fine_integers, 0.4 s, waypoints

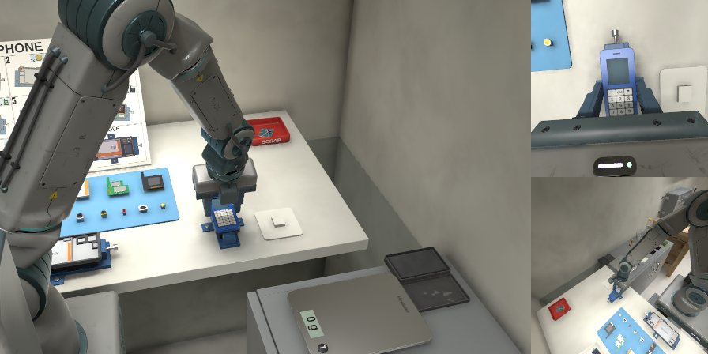R 326 -339 47, 33 0 -94, 2 -100 0, 47. Base. Camera -543 -191 725, 80 -21 -57, -25 -97 2
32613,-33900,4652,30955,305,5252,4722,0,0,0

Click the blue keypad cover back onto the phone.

32623,-33914,4747,31125,247,5030,6623,13,0,6
